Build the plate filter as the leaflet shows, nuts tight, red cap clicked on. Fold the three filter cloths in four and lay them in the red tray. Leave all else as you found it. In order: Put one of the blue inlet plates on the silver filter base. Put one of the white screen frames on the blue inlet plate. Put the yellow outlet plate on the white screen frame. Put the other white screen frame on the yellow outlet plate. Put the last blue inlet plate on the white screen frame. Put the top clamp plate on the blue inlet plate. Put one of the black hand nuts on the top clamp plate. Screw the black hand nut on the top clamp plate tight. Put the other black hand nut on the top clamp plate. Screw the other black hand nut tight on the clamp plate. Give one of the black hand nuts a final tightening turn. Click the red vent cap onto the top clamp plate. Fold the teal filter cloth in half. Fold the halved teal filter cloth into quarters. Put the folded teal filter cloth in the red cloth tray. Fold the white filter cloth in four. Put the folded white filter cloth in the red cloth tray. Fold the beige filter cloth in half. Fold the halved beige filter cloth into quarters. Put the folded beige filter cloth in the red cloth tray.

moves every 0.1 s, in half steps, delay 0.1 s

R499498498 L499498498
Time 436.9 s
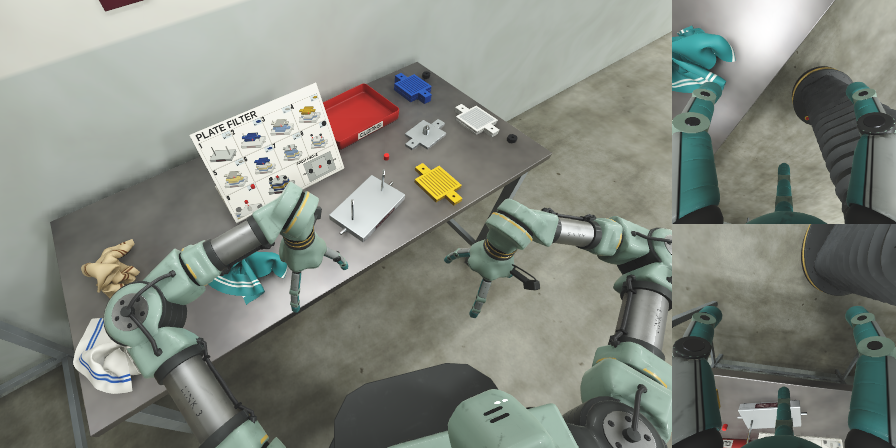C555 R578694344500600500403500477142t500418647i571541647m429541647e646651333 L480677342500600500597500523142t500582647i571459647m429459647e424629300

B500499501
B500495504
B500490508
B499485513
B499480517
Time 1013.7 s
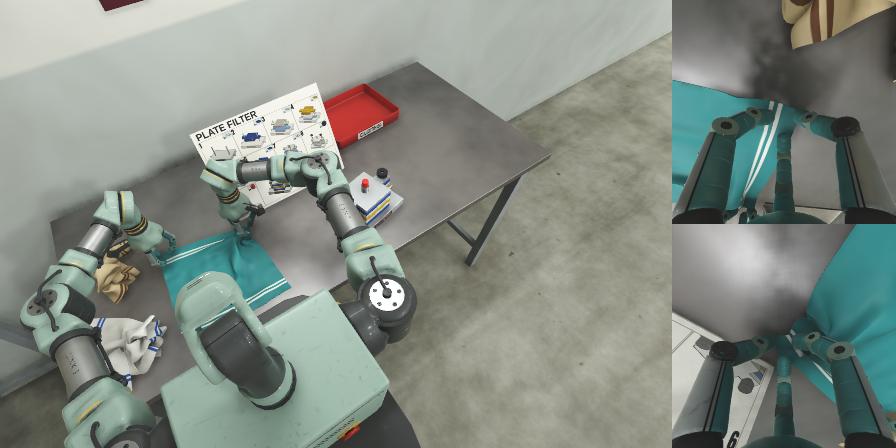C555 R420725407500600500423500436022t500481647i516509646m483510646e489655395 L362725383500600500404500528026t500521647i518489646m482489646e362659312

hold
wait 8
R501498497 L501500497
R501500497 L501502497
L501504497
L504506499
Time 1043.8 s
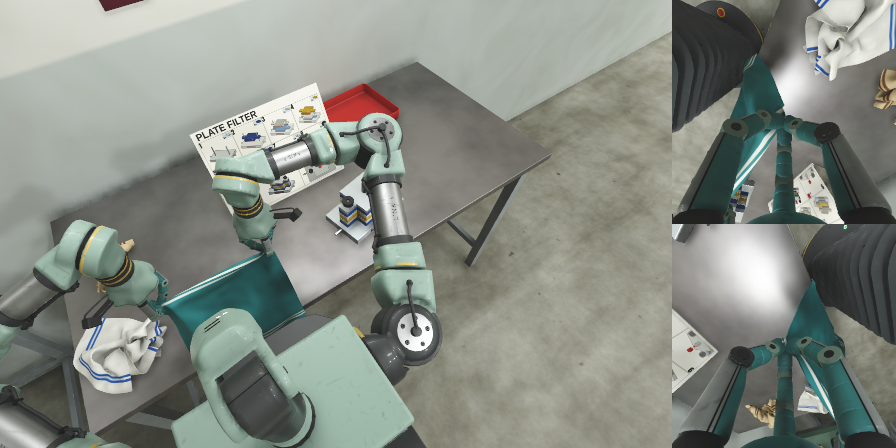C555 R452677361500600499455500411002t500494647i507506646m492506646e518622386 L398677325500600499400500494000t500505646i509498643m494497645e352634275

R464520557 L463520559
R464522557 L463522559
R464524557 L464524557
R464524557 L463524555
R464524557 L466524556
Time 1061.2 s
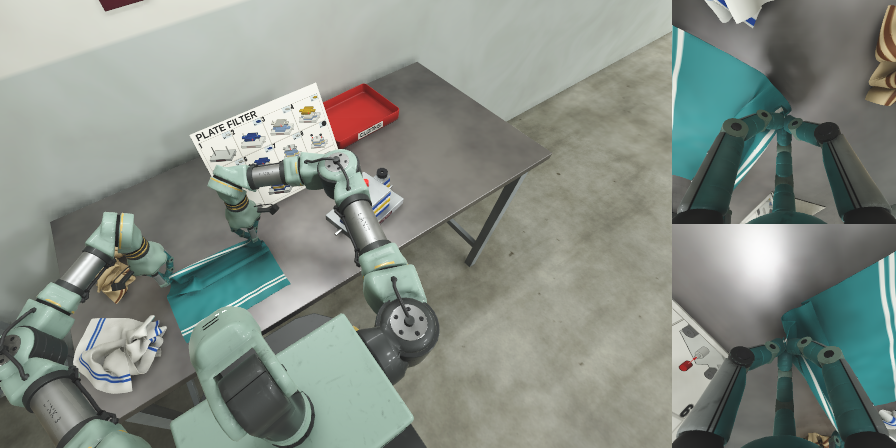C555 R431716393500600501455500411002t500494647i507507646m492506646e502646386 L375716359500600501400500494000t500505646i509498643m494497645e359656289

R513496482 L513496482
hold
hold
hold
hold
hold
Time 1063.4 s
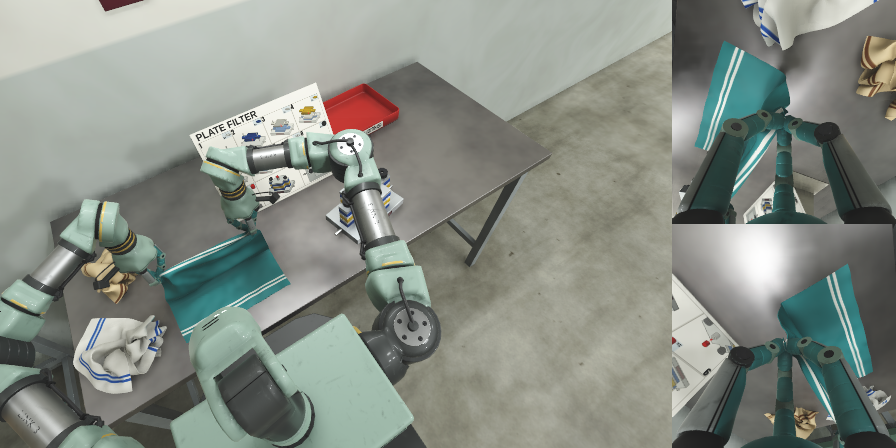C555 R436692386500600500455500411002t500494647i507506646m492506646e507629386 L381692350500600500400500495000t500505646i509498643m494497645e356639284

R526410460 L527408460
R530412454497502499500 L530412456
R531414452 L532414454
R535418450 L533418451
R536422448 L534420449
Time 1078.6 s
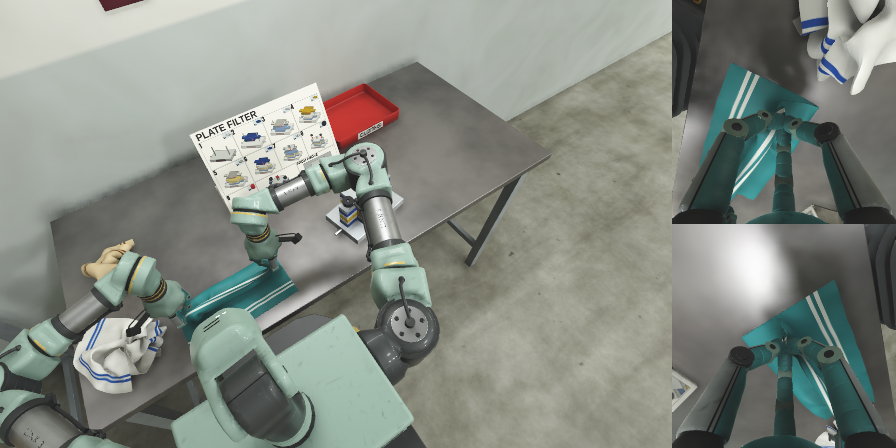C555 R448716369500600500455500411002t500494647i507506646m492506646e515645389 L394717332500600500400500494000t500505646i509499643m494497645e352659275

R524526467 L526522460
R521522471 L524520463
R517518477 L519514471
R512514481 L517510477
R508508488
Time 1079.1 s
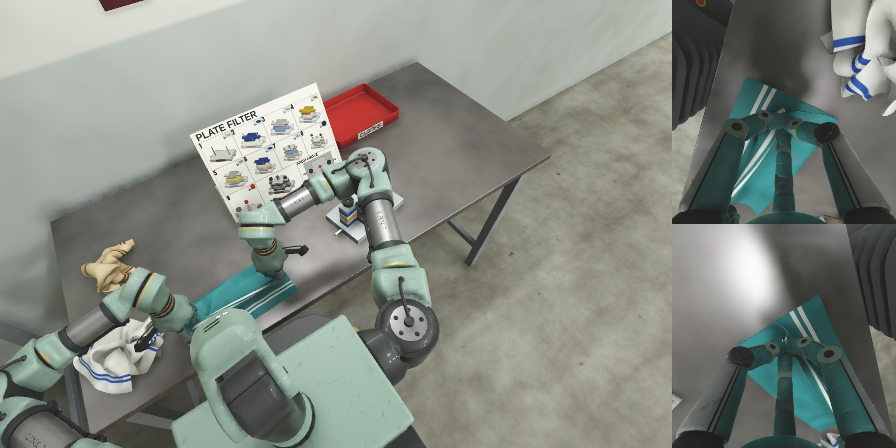C555 R452721363500600501455501411002t500494647i507506646m492506646e516649389 L398721325500600500400500494000t500505646i509499643m494497645e352663273

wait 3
L501498497
hold
Rt500527479i469480470m532480470 Lt500477482i473512478m529517472
Rt500505492i489491488m512491488 Lt500498494i491502494m509506490
Rt500479499i515507499m486507499 Lt500523500i515488503m483490500
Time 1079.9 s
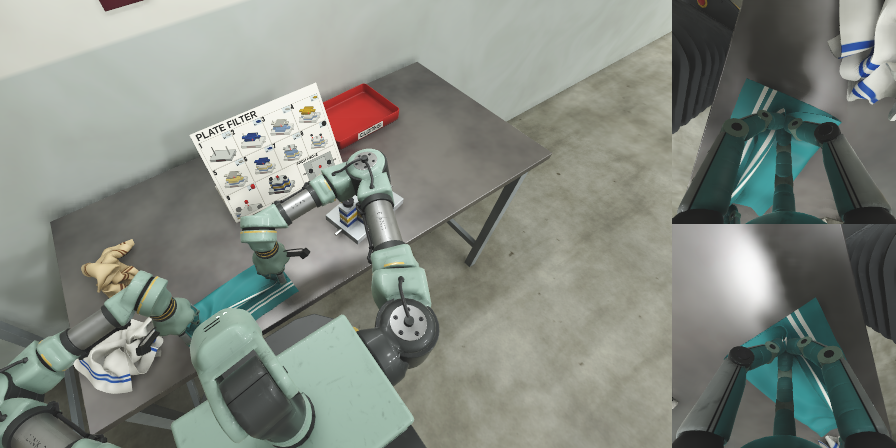C555 R452722363500600500455501411002t500493646i508506646m492505646e516649389 L399722324500600500400500494000t500505645i509499642m494497645e351663273

Rt500470500i525513501m475513501 Lt500529501i524482504m473484502
Rt500467501i528516502m471517502 Lt500530502i527479504m470481503
Rt500482501i518510502 Lt500522501i516489502m481489502
Rt500495500i507504500m493504500 Lt500508501i506496501m493496501
Lt500501500
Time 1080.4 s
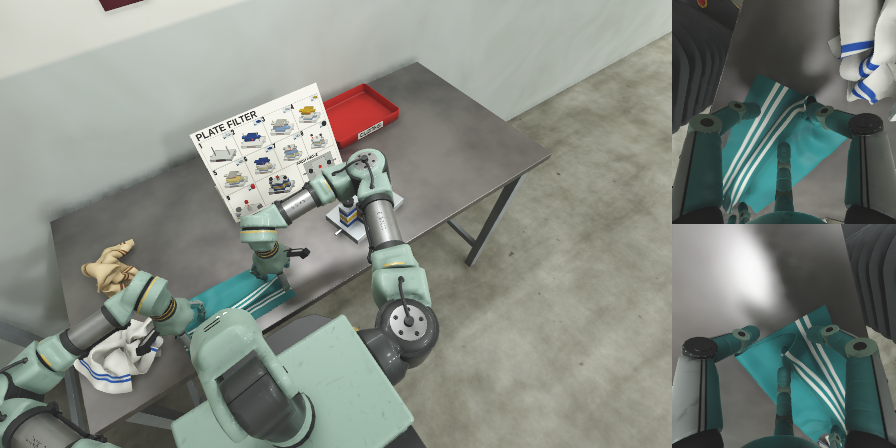C555 R452722363500600500455501411064t500460646i534519646m465520646e516649389 L399722324500600500400500494063t500540646i534480646m466480646e351663273

Rt500502500i499500500m502498500 Lt500498500i499501500m501501500
Rm502499500 Lt500498500
R504488494 L504490494
R508474488501500502500 L508476488503500501500
R512450487499500503500 L509452484
R511424489 L506424487
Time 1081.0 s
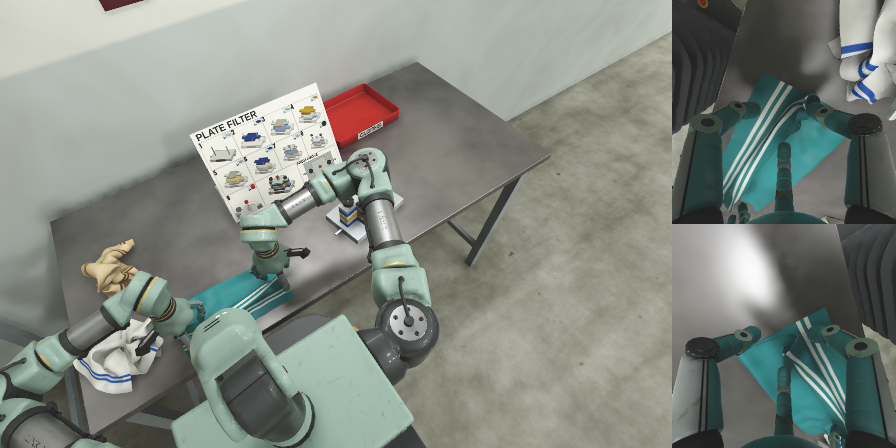C555 R453719362500600500455500411061t500462646i533519646m467519646e516648389 L399719323500600501400500494060t500538646i533481646m467481646e351662272

R507406495 L499406492
R503398501 L497398497
R501406502 L494406500
R499420503e502444493 L494422502
R499442503 L496442501
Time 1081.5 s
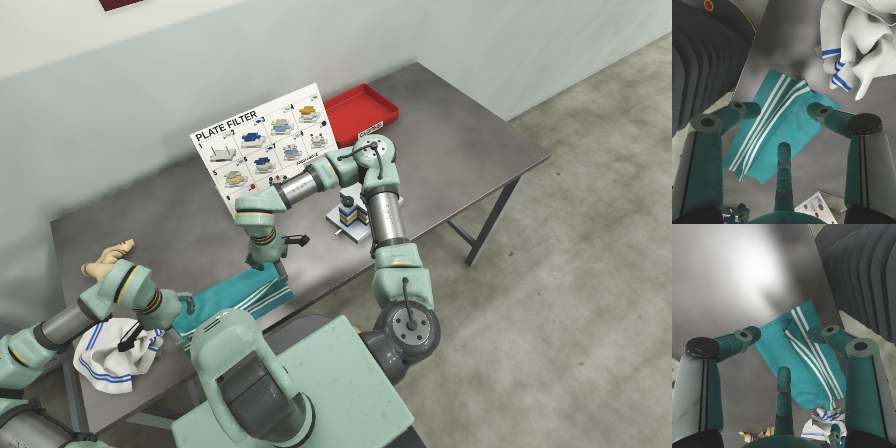C555 R454703362499600500455500411061t500462646i533519646m467519646e518639389 L399703323500600501400500494060t500538646i533481646m467481646e350653272

L498466501
hold
hold
hold
hold
hold
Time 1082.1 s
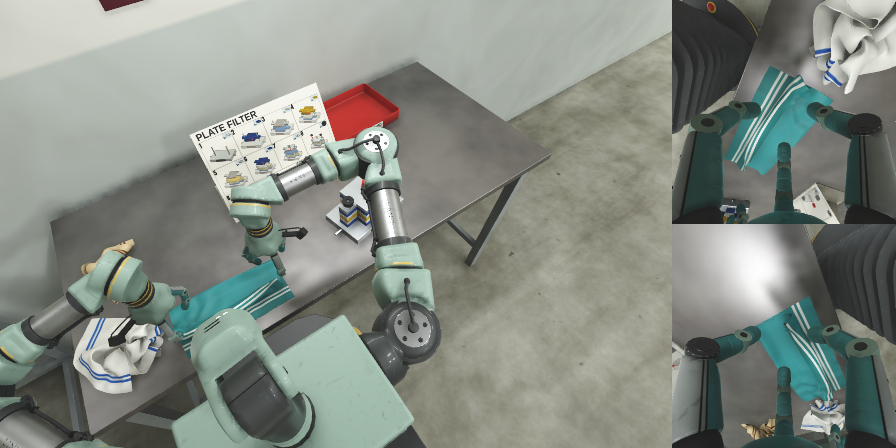C555 R453698362499600500455500411061t500462646i533519646m467519646e519633388 L398698323500600501400500494060t500538646i533481646m467481646e350648273

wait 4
R490506495t500492500i507504500m493504500 L505506507t500508500i507496500m493496500
R477514491t500486500i512507500m488507500 L508514516t500514500i512493500m488493500
R458530486 L511530528t500513500
R449542483i507504500m493504500 L512542538
R442558482 L514558542497502499500
R444568483502500499500 L514568542
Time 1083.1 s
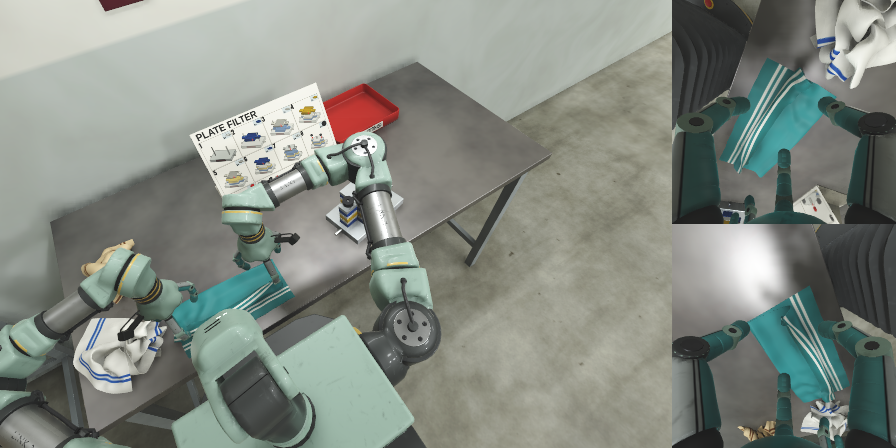C555 R446704360500600500455500411087t500448646i544526646m456526646e510637388 L400704328500600500400500494087t500552646i544474646m455475646e352652277

R456576485 L513576534
R469580486 L509580524
R481578490500500500500 L506576515
R490570491 L505570509
R496558495 L503556503
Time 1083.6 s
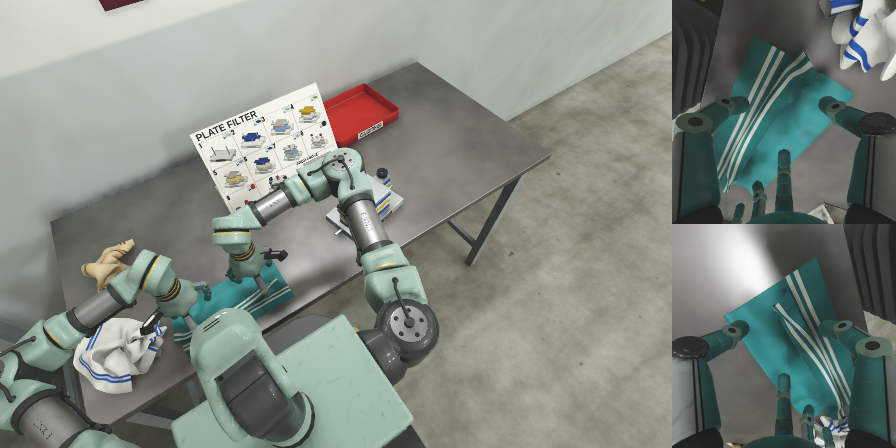C555 R439719358501600500455500411088t500448646i545526646m455526646e502648386 L401719334500600499400500495088t500552646i545474646m455474646e355661281

R499544496 L504544500
R501526497 L502526499
hold
hold
hold
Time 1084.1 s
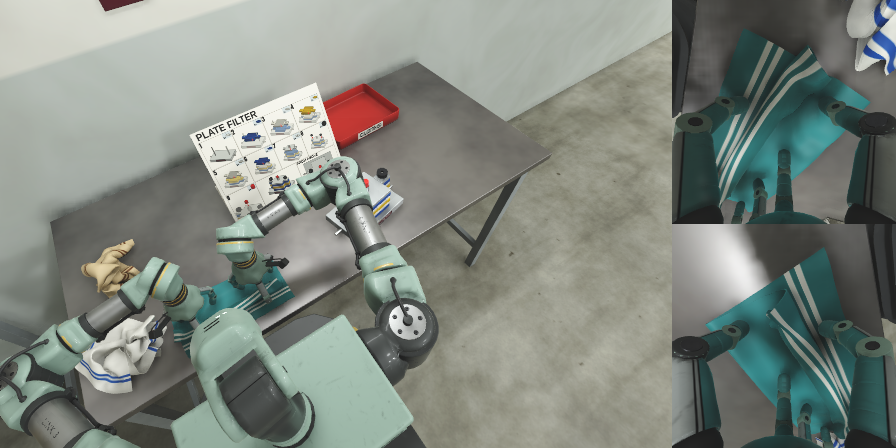C555 R439725357500600500455500411088t500448646i545526646m455526646e501652386 L401725334500600500400500495088t500552646i545474646m455474646e356665281

hold
R505498496 L504498494
R507498491 L507498491
R510498486 L511498485
R514498480 L514498482
R517498477 L517498477
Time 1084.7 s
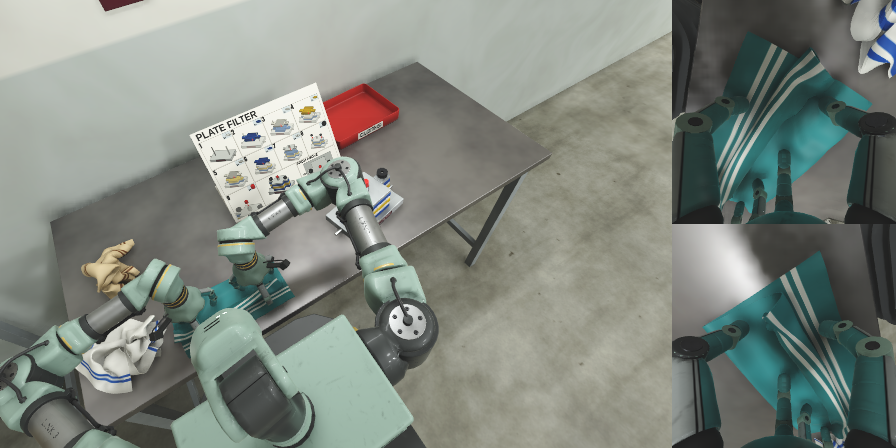C555 R440725356500600500455500411088t500448646i545526646m455526646e501652386 L402725332500600500400500495088t500552646i545474646m455474646e355666280

R520500473 L518498474
R520500473 L519498471501498502500
R519500471 L519498471
R519498471 L520498469
R521498471 L521498471
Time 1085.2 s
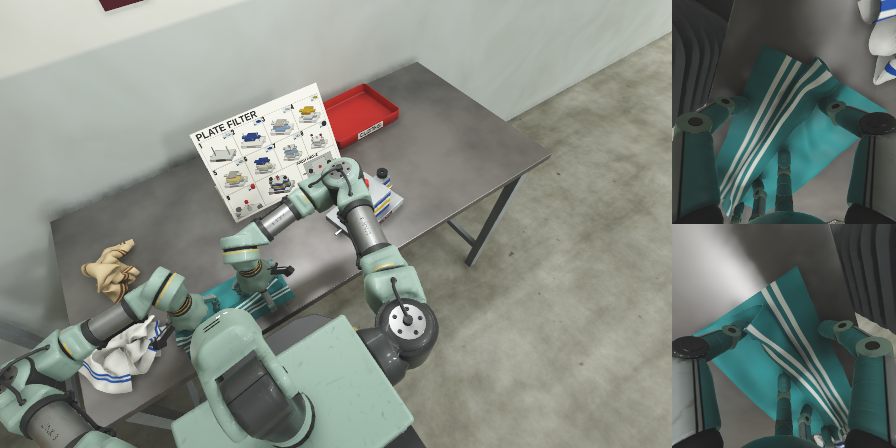C555 R443725351500600500455500411088t500448646i545526646m455526646e502653386 L406725327499600500400499494088t500552646i545474646m455474646e355666279

R520498473 L517500472
R517500477 L517500477
R513500482 L512498481
R510498486 L511498485
R507498491
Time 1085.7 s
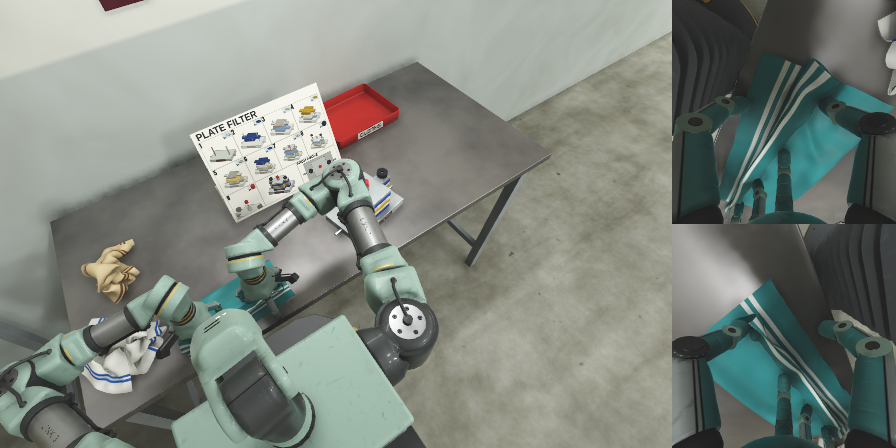C555 R446726347500600500455500411088t500448646i545526646m455526646e502654386 L408725323499600500400499494088t500552646i545474646m455474646e355667278

hold
R503498497501500502500
hold
hold
hold
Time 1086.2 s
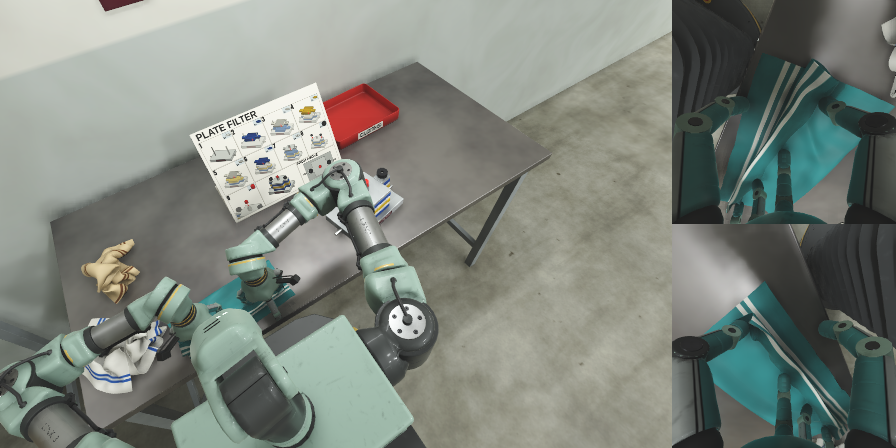C555 R446726346500600500455500411088t500448646i545526646m455526646e502654386 L409726322499600500400499494088t500552646i545474646m455474646e355668278

hold
hold
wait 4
R500484500 L500484500502500499500
R501470502 L498470501
R499450509 L491450504
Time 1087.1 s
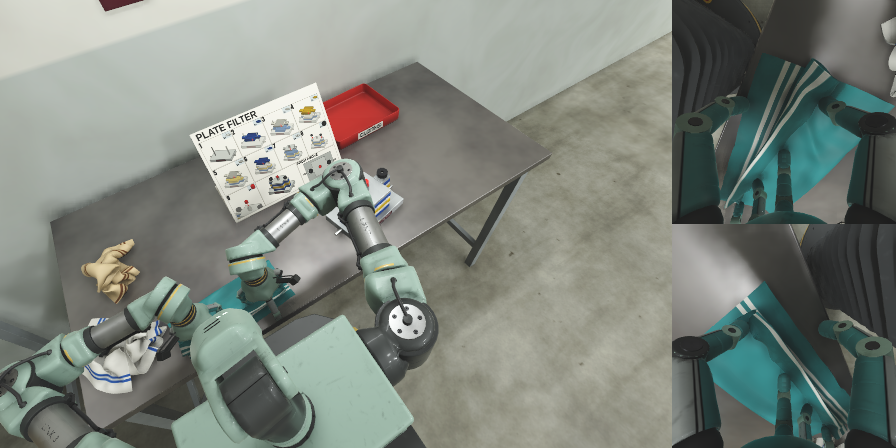C555 R446725346500600500455500411088t500448646i545526646m455526646e502654386 L409725323500600500400500494088t500552646i545474646m455474646e355667278

R500440517497500499500 L486440508
R501438530 L476436509
R506442538 L470442511499500498500
R509454540500500500500 L469454508
R510466537 L471466507
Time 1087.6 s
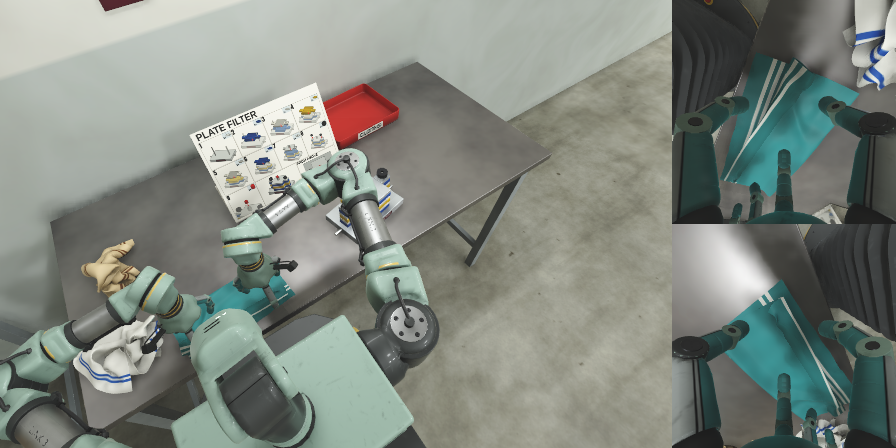C555 R446714351500600499455499411088t500448646i545526646m455526646e505647387 L405714324500600501400500494088t500552646i545474646m455474646e353661277

R507480525
hold
L498496501
hold
hold
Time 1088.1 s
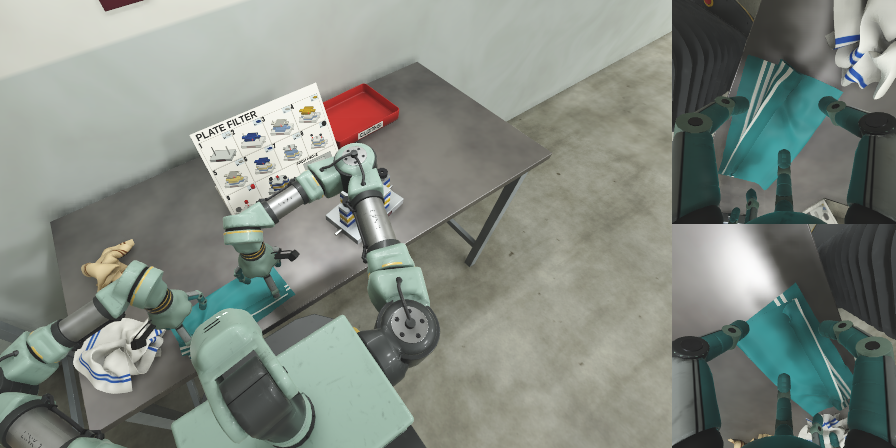C555 R447711355500600500455500411088t500448646i545526646m455526646e509644388 L401711325501600500400501494088t500552646i545474646m455474646e352658275

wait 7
R497506499t500504500i497498500m503498500 L494504500t500496500i497502500m503502500
R493516498500498500500t500512500i490494500m510494500 L485514501501498502500t500488500i490506500m510506500
R487532499500496500500t500512500i490494500m511494500 L477530502499496503500t500488500i490506500m511506500
R485544499500494500500t500512500i490494500m510494500 L474544504499494503500t500488500i490506500m511506500
R487550499t500512500i490494500m510494500e482528498 L480550503t500488500i490506500m510506500
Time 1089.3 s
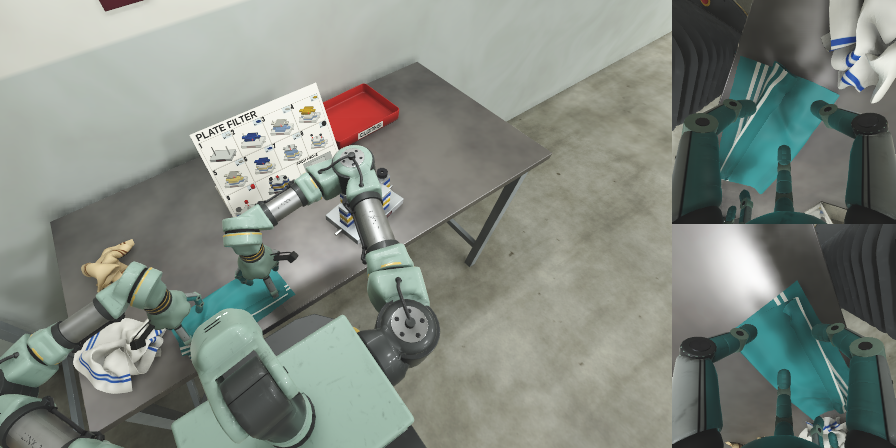C555 R446715355500600499456500410065t500460647i535521646m465520646e507646388 L398715326500600500400500493065t500540647i535479646m465480647e351659274

R493550498t500512500i490494500m510494500 L490552502t500488500i490506500m510506500
R499544498t500512500i490494500m510494500 L497544499501498502500t500488500i490506500m510506500
R502536499t500512500i490494500m510494500 L501536497t500488500i490506500m510506500
R502522499501498502500t500505500i490494500m510494500 Lt500495500i490506500m510505500
Rt500505500i496497500m504498500 L502510499t500495500i496503500m505502500
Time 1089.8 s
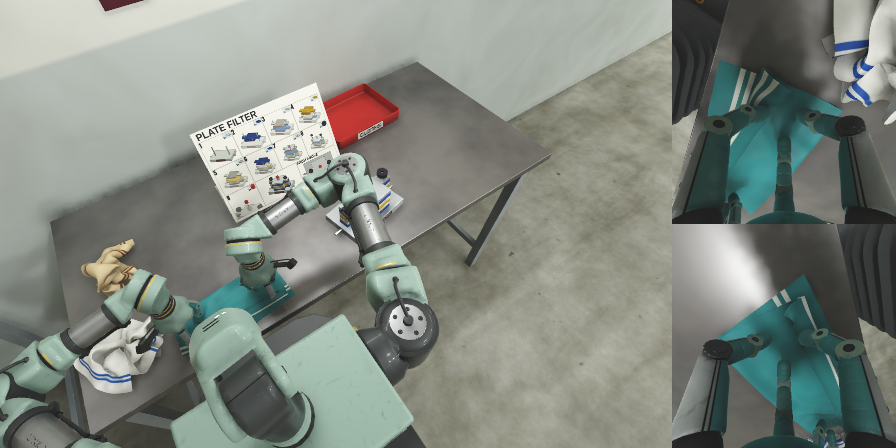C555 R444724355500600500457500409031t500478647i521512647m479512647e505651387 L397724326499600500400499491031t500522647i521488647m479488647e352664273

Rt500503500i495497500m504498500 L502502499t500497500i495503500m504502500
Rt500508497i491495496m508495496 Lt500492497i492505496m508505496
Rt500502500i498499500m502499500 Lt500498500i498501500m502501500
Rt500507497i491495496m509495496 Lt500493497i491505496m509506496
R502498499t500501500i498499500m501499500 Lt500502502i502498502m498499502
